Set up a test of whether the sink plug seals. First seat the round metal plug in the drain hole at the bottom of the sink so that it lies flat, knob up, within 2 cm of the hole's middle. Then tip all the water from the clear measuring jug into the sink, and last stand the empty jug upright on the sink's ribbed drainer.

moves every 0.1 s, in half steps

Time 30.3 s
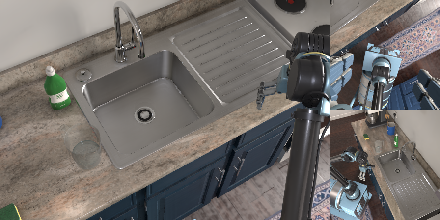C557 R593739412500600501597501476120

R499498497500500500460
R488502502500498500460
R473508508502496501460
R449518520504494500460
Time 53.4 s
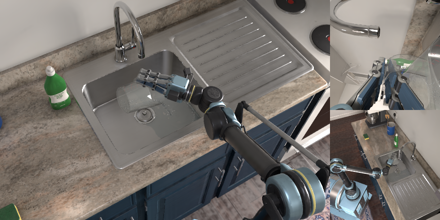C557 R489781471405488529485598491009

hold
hold
hold
hold
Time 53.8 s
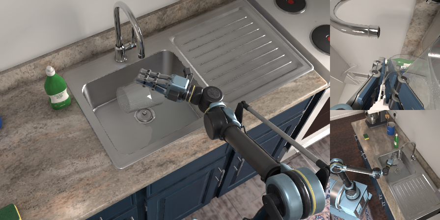C557 R489781471405488529485598491009

hold
hold
hold
hold
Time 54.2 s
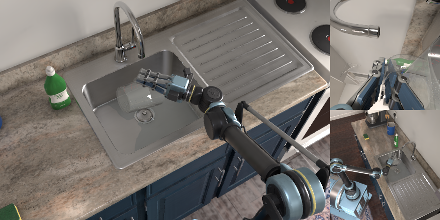C557 R489781471405488529485598491009

hold
hold
hold
hold
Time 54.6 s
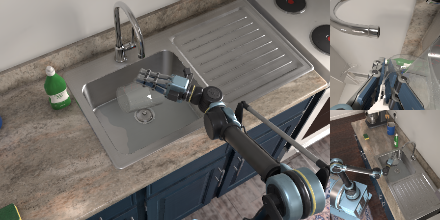C557 R489781471405488529485598491009

hold
hold
hold
hold
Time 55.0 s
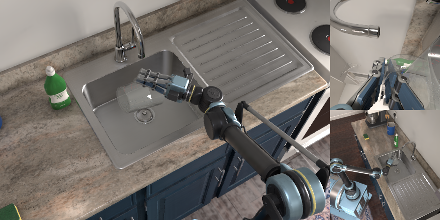C557 R489781471405488529485598491009

hold
hold
hold
R490490494502500494500
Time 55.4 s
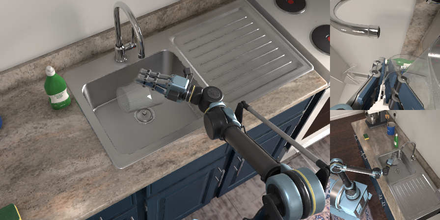C557 R489781471405488529485598491009

R479482487507500488500
R467472480513500479500
R465466479518500473500
R483468489519500469500
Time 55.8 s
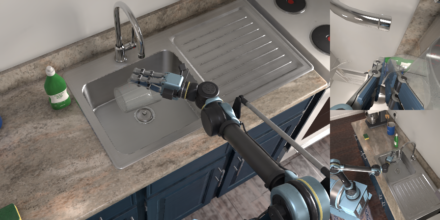C557 R483777468404499529499600499009

R509478506520500467500
R539490526520500467500
R561496542520500467500
R571500548520500467500
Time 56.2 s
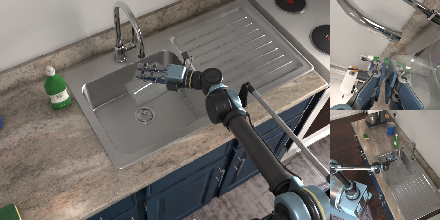C557 R488774471406516530520597512009

R573500549520502467500
R573502549520502467500
R574504551520500467500
R573506553520500467500
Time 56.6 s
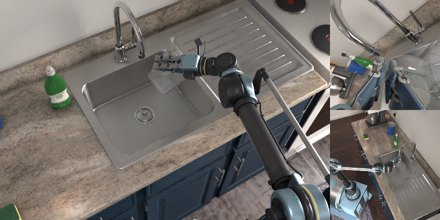C557 R506775483413536534545585527009

R574508556521500465500
R574512556521502465500
R576516559521502465500
R575520560522500468500
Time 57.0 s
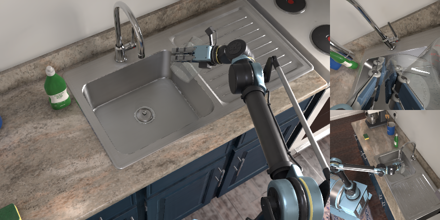C557 R522778496424550540564566539009

R576522563521500465500
R575526565521502465500
R575528565521502465500
R576534567521502465500
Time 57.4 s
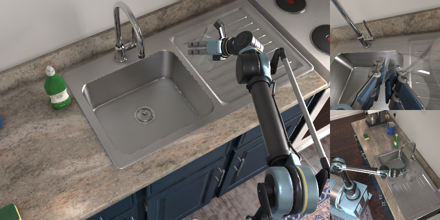C557 R538784510437561548577543547009

R576536567521500465500
R576536569522500466500
R576538569521502465500
R566542561520502467500
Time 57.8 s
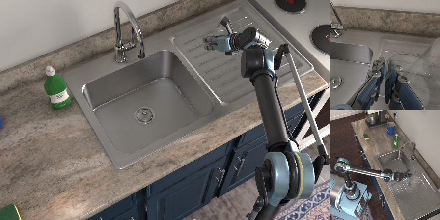C557 R554792525452566558584516552009

R555548550518502473500
R534556529513502479500
R514560512508502486500
R502548501506500491500
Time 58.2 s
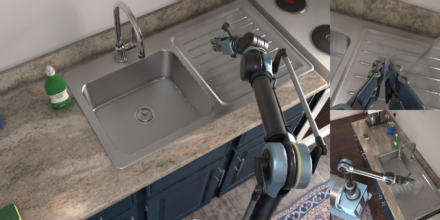C557 R562804532463567564586498552009

R499534497
R499524497
R499518497
R499510497
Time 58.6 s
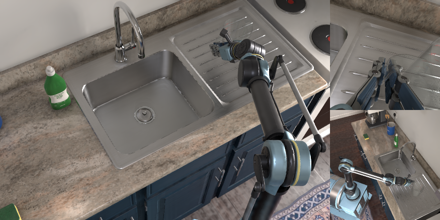C557 R562810532464566565585496552009

hold
hold
R501498498500500500500
hold
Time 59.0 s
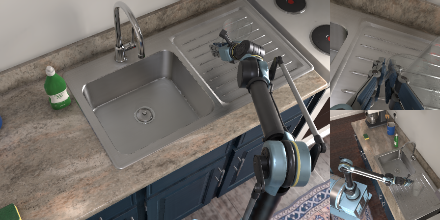C557 R561810532464566566585495552009

hold
hold
hold
hold
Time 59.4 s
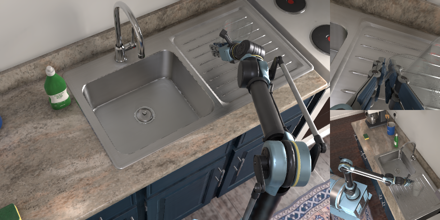C557 R562810532464566566585495552009

hold
hold
R499498497500500500517
hold
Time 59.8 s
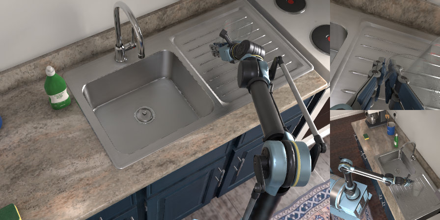C557 R562810532464566566585495552010

hold
hold
hold
hold
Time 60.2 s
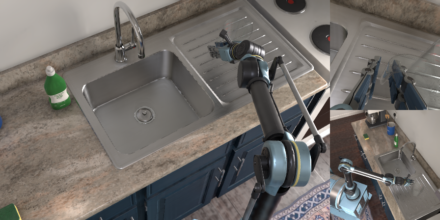C557 R561810532464566566585495552026

hold
hold
R501496498
R501494498497500501500
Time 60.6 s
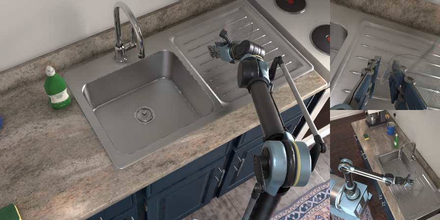C557 R562810532464566566585495552026

hold
hold
R500498496
R505500487
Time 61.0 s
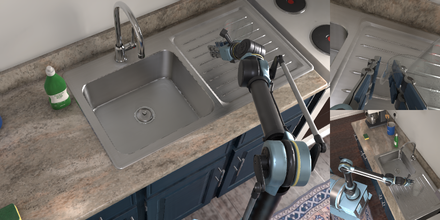C557 R562810532464567565585496552026

R513500473
R526494452
R533488434
R537484424
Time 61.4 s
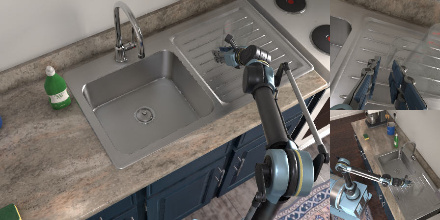C557 R567809523464567565585496552026

R535486428500500500529
R529488443
R520490461
R508494480
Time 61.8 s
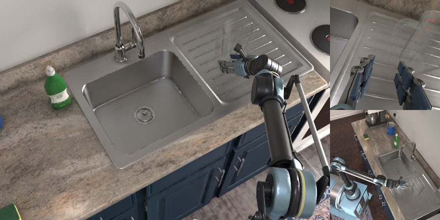C557 R573807512464566565585496552050

hold
hold
hold
hold
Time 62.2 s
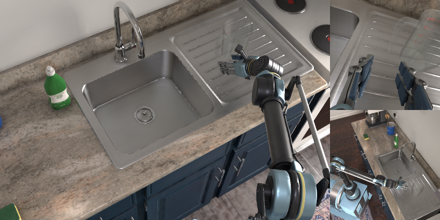C557 R574807510464567565585496552055

hold
hold
hold
hold
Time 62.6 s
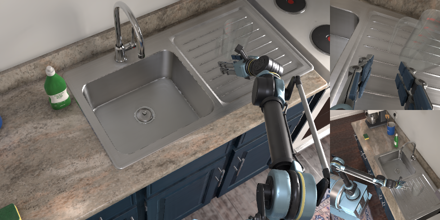C557 R573807510464567565585496552055

hold
hold
hold
hold
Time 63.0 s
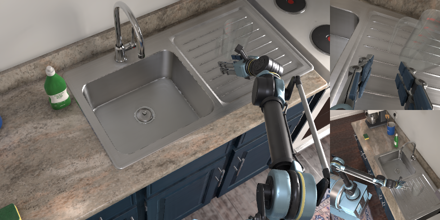C557 R573807510464567565585496552055

hold
hold
hold
hold
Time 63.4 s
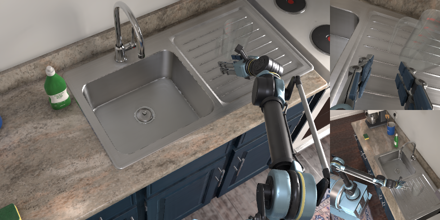C557 R573807510464567565585496552055

done
